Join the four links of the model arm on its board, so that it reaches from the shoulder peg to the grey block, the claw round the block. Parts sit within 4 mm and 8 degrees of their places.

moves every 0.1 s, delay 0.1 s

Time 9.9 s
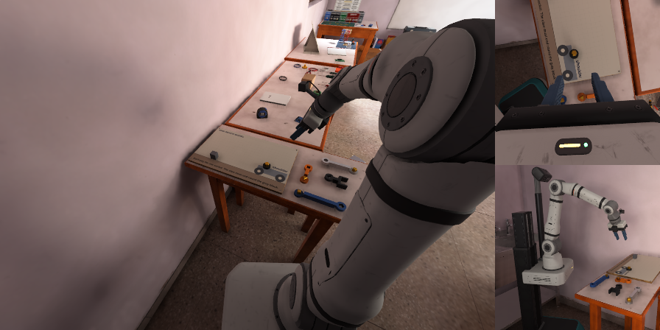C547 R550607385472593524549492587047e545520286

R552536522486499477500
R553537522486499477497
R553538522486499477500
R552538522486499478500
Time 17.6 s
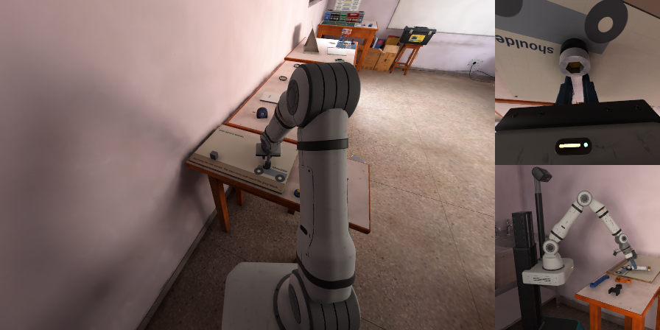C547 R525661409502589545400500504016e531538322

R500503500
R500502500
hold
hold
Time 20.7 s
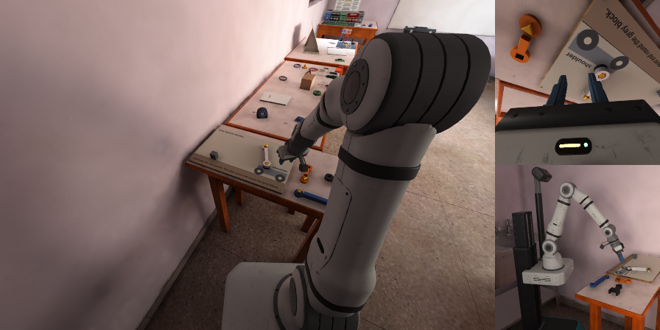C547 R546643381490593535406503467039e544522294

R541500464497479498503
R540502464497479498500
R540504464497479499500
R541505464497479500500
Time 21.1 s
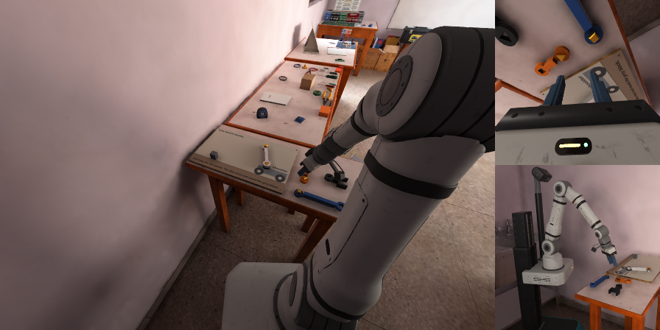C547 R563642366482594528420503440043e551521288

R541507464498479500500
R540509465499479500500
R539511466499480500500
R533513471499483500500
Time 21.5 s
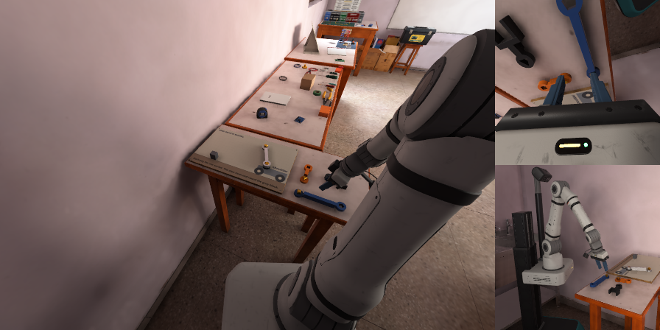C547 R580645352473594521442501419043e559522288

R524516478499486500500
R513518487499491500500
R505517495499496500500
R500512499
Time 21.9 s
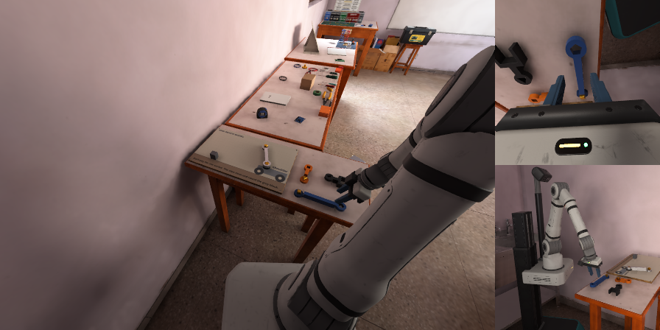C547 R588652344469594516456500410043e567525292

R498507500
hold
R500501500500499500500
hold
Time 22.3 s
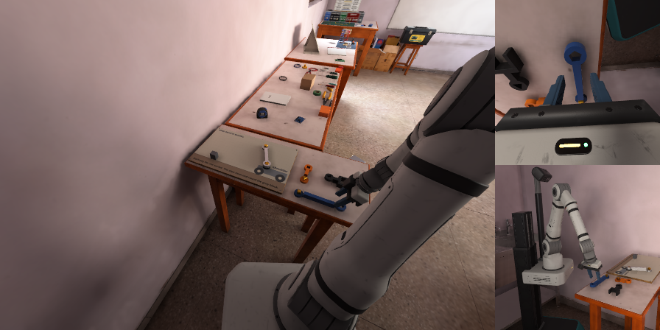C547 R588654344469594515457500410043e567526293

R500500500500500500500
hold
R498503500
R497506501
R494512503
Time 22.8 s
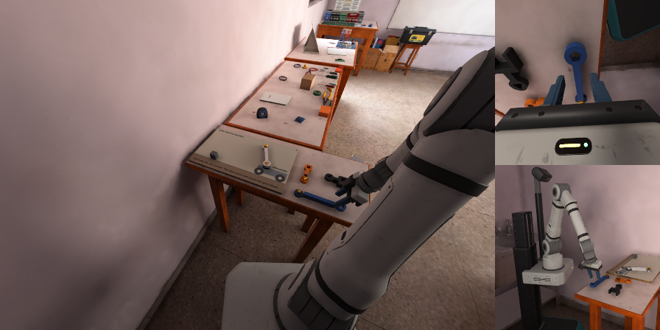C547 R587655344469594515457500410043e568526294

R492517504
R492520504
R493518503500500500485
R496512502
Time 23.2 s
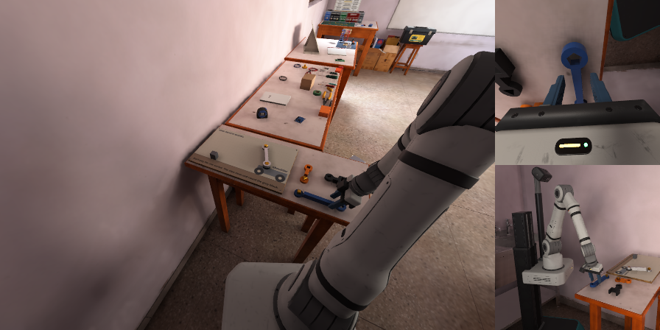C547 R584662346469594515457500410043e570529299

R498507501
hold
hold
R500500500500500500472
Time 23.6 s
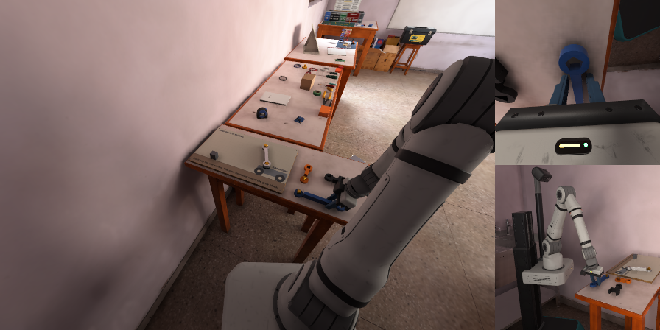C547 R584665346469594515457500410028e571530300

hold
hold
hold
hold
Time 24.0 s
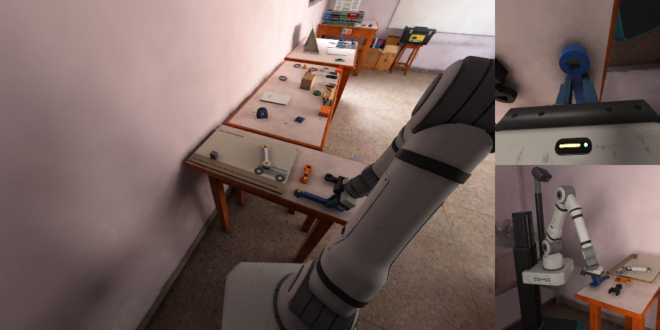C547 R584665346469594515457500410016e571530300

hold
R500496500
R500490500
R500478500
R498469501
R494467506500499500500
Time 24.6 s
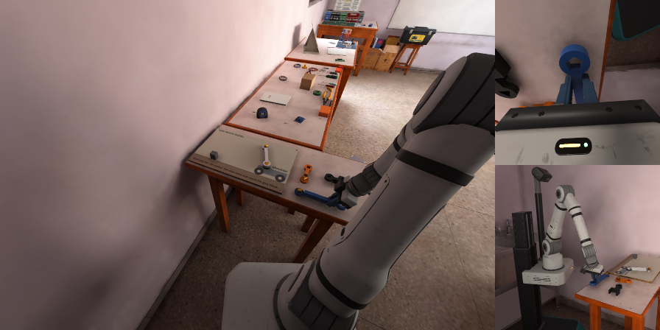C547 R584659346469594515457500410016e567527295

R487470513500497500500
R477478525500495501500
R468486535500494501500
R461490543500493500500
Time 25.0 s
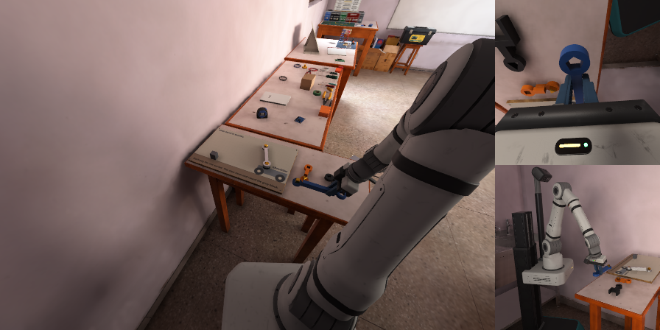C547 R576648354468594513462500408016e559524294

R456491546501493500500
R454493547501492501500
R454495548501492501500
R455497549500492501500
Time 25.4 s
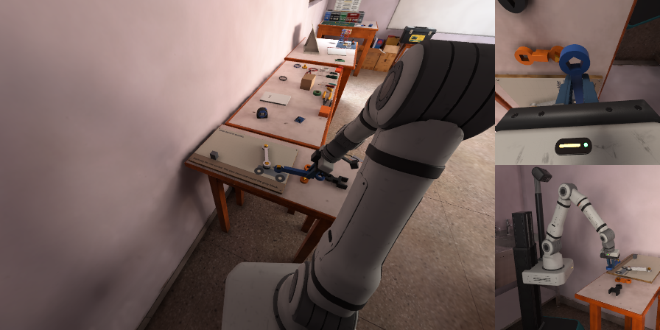C547 R558645373468594509472500404016e553527304

R454498548501492501500
R455500548501492501500
R455501548501492501500
R455504549501492501500
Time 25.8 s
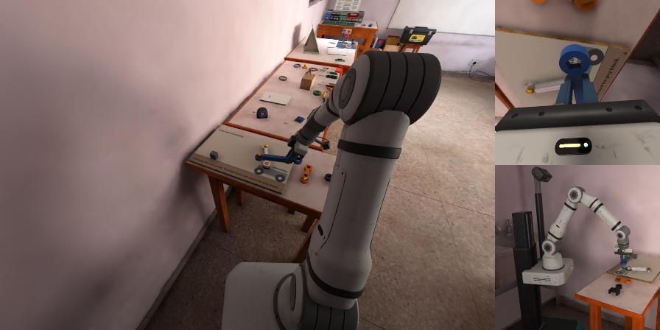C547 R539644393467594505484500401016e547534318

R455506549500492501500
R456507548500492501500
R457509545501493501500
R464512538501494501500
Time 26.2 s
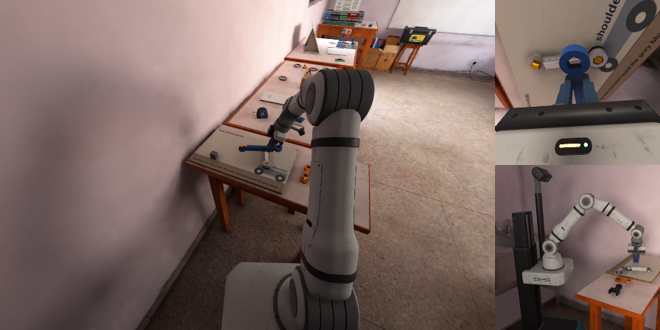C547 R521647412466594501496499400016e539546333

R472514530501495500500
R483515519
R491514509501499501500
R498510503
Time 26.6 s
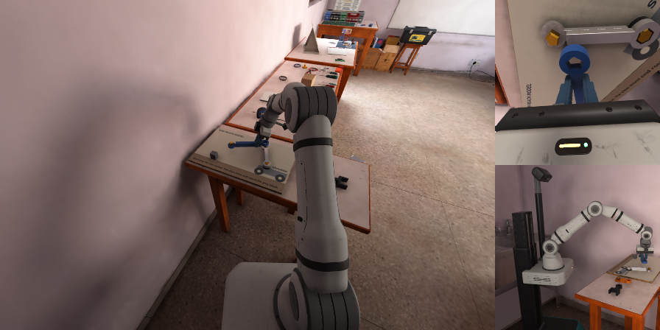C547 R510653423466594499502500400016e535556341

R500505501
R501502500
hold
hold
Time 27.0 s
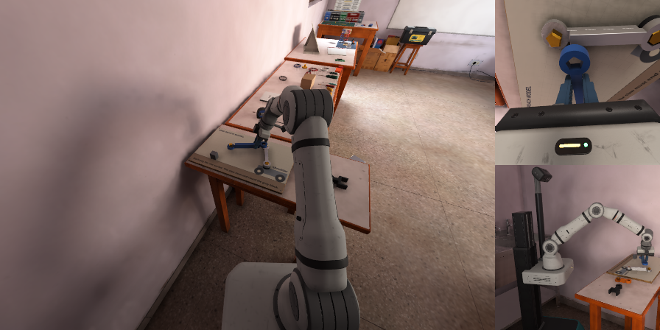C547 R510655424466594500502500400016e535556342

hold
R500500501
R501500503
R504501507
R507501510
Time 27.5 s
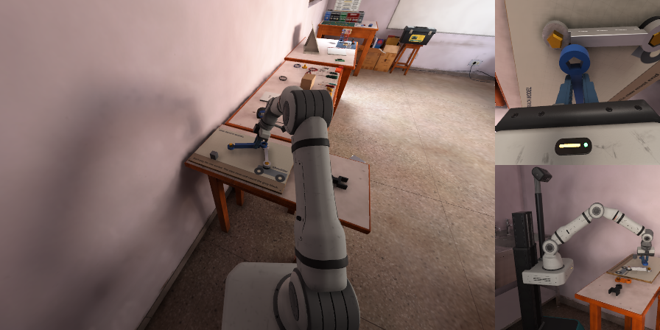C547 R510655425466594500502500400016e535558343

R507502512500501500500
R506503512
R504505508
R503505505
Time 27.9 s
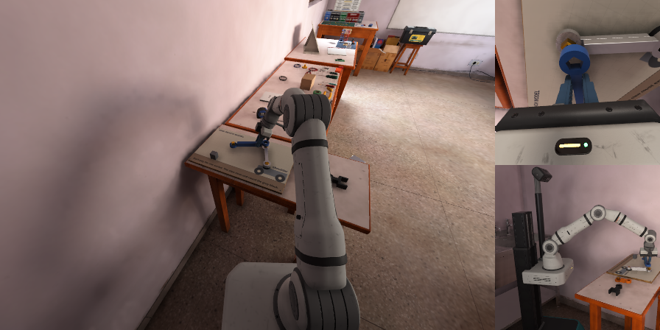C547 R513657430466594500501500400016e536562346

R501504502
R500504500
R500504500
R500504500
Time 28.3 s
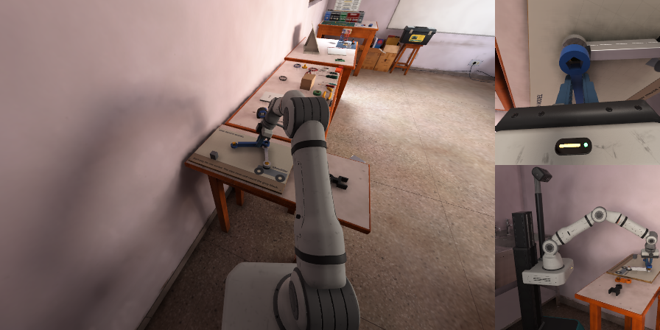C547 R514659430466594500501500400016e536563346

R500505500
R500505499
R500505499
R500505500
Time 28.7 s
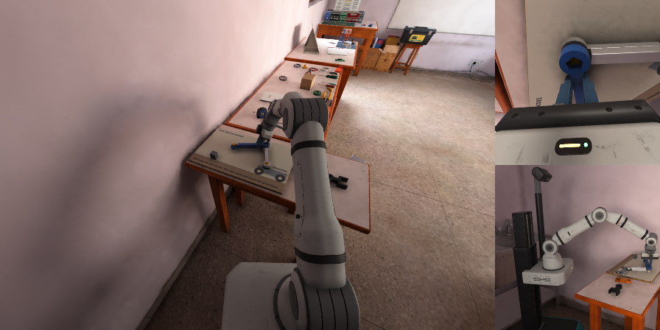C547 R514661430466594500501500400016e536564347

R500504500
R500502500
hold
hold
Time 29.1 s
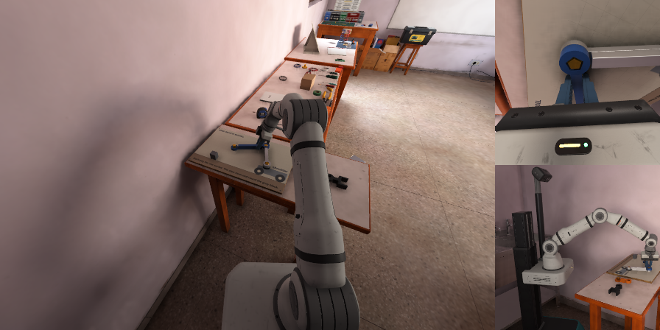C547 R514662430466594500501500400016e536565348

hold
R501500500
R502500500
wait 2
R501500499
hold
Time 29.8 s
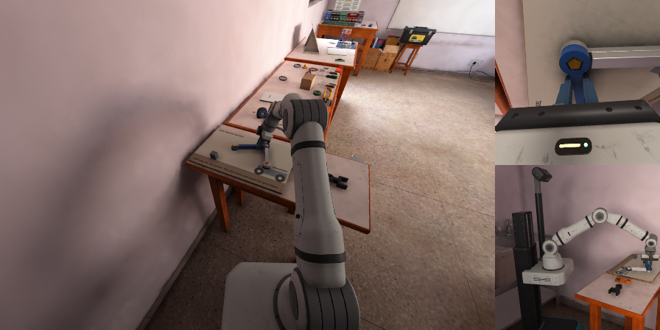C547 R514662430466594500501500400016e537565347

hold
R500499500
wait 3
R500500500500500500514
hold
hold
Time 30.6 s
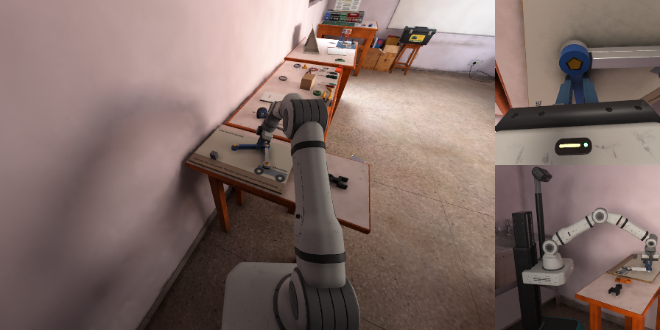C547 R514663431466594500501500400022e537565348

hold
hold
hold
R502496499
R504490499
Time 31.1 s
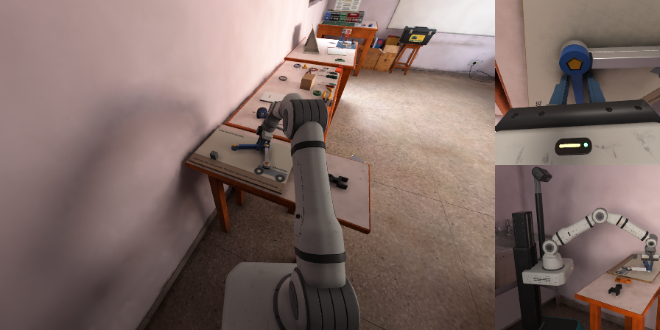C547 R514662430466594500501500400030e537565347

R508478499501500500500
R513469499501499500500
R518465494504496498500
R523469487508493496503
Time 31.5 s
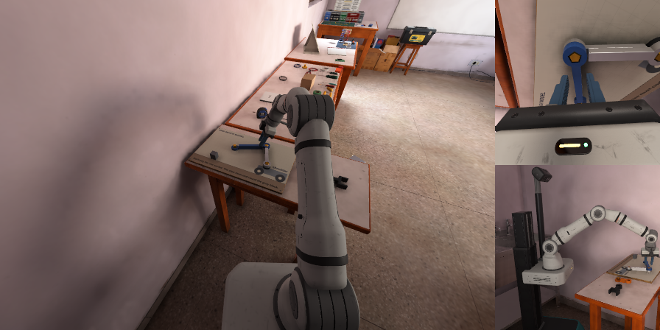C547 R519651429467594502503503400030e539558343

R529477475513487492500
R536485465517481487508
R541490457518476483500
R545493453517473481504
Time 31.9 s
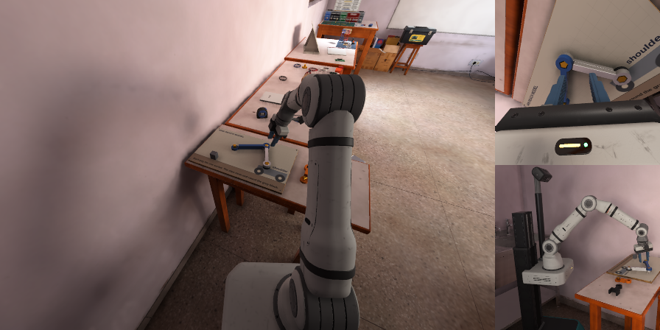C547 R534644416480596517530522407039e542540326

R547497451514471479500
R547501450510471477500
R546506451506472477500
R544510453502474478500
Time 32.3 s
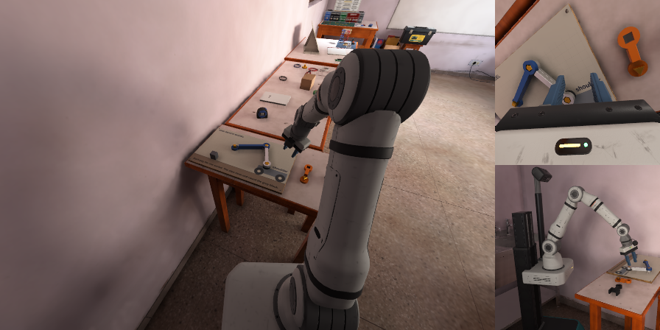C547 R554644395500596529572520433043e545528308

R538514461499478481500
R530517470498483485500
R520519484498489490500
R511518494498495495500
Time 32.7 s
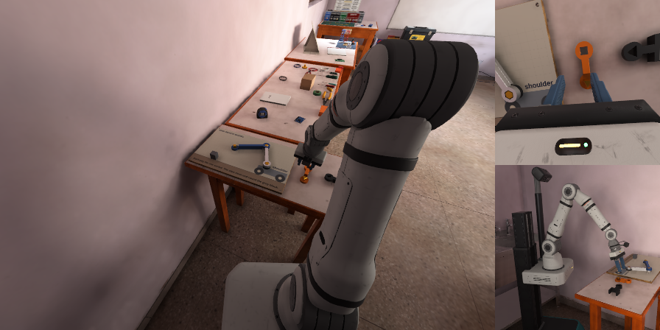C547 R567650383513595529589502455043e547526303

R505512500499498498500
R502506501
hold
hold
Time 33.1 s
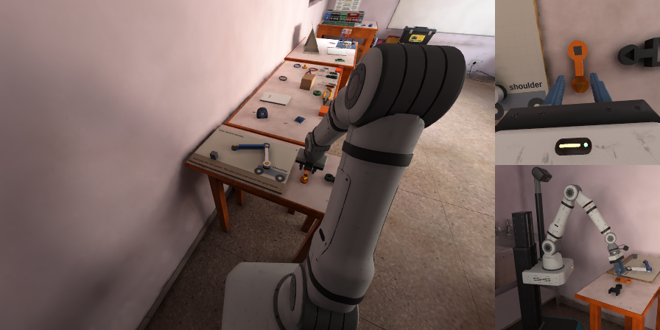C547 R568654382514595529590500456043e548528306

hold
hold
R502503501
R503508502
R504514504
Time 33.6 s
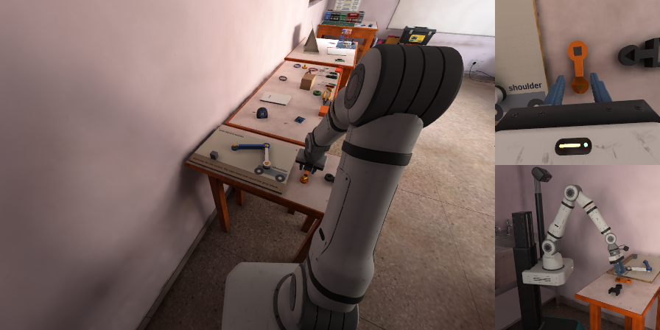C547 R568656383514595529590500456043e549528307

R504519505
R504521505
R504519505500500500485
R502512504
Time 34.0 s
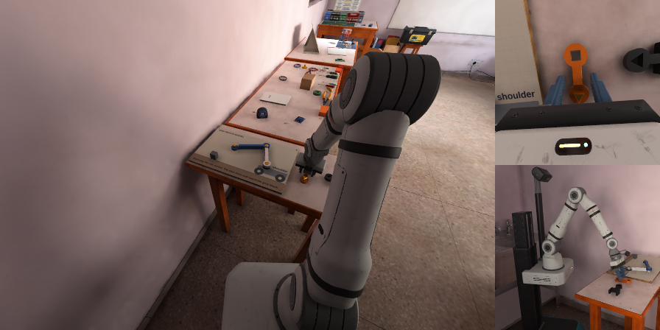C547 R570664385514595529590500456043e551533315

R501506502
R500502500
hold
R500500500
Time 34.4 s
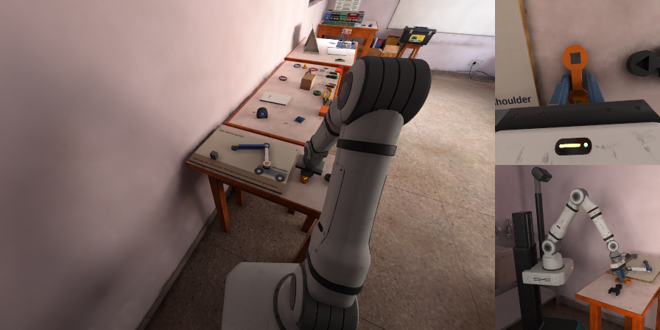C547 R570665386514595529590500456028e551534316

R500500500500500500472
hold
hold
hold
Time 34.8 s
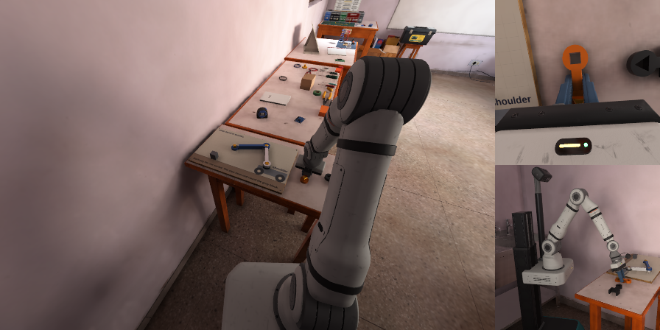C547 R570665386514595529590500456015e551534316

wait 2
R500495500
R500490500
R500478500
R498468500500501500500
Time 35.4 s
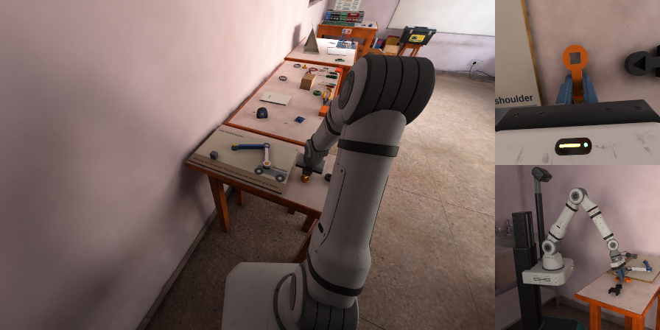C547 R570661386514595529590500456015e550532313

R492465502500503500500
R484470505500505500500
R471479511500508500500
R459485515500511500500
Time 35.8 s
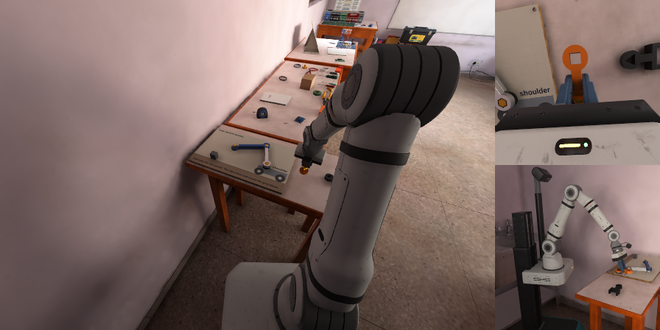C547 R564649388516595528586500450015e545527306

R449490518500514500500
R445492519500516501500
R443494520500517501500
R443495519500517501500
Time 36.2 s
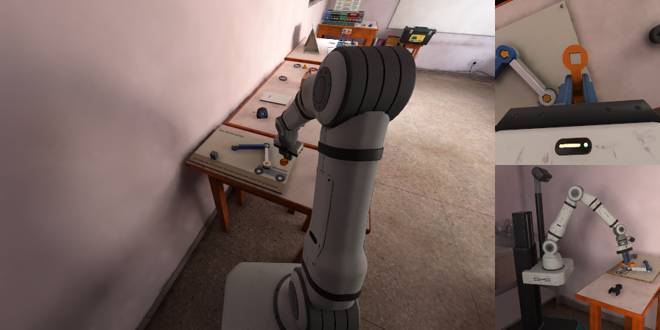C547 R541645396522595523573500432015e535530311

R442497519500517501500
R442498520500516501500
R442500520500516501500
R443502519500517500500
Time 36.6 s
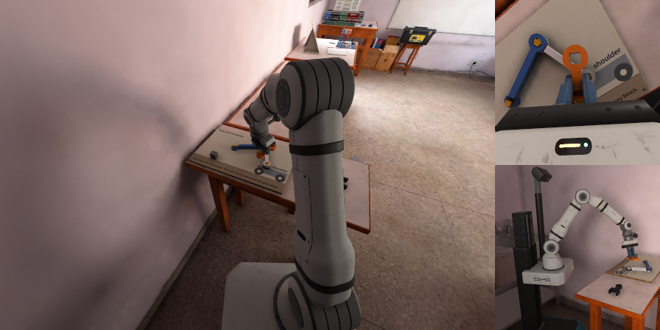C547 R517644404527595517554500416015e523537319

R443504519500517500500
R443506520500516501500
R443507519500516501500
R446508518500515501500
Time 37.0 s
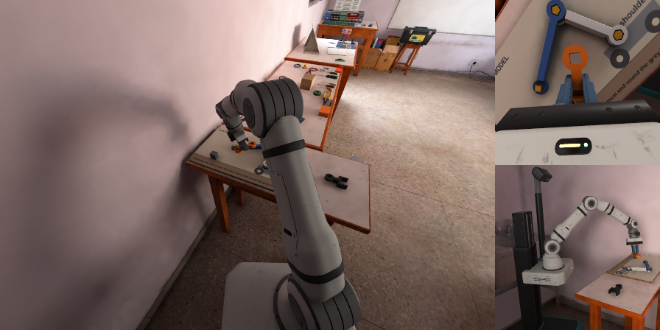C547 R493646412531595510532500405015e509550330

R454510515500513500500
R465511512500510500500
R479510507500506501500
R490508503501503501500
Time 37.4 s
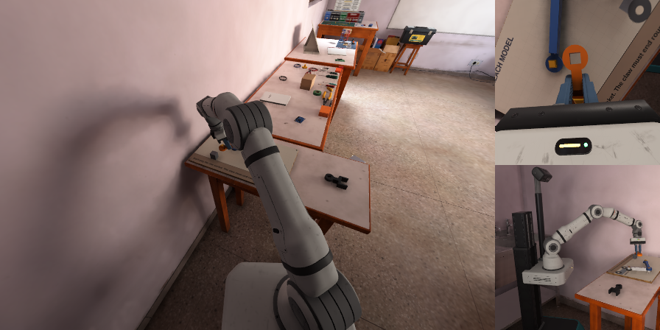C547 R477651417532595505517499401015e500564337

R497505501
R499503500
hold
hold
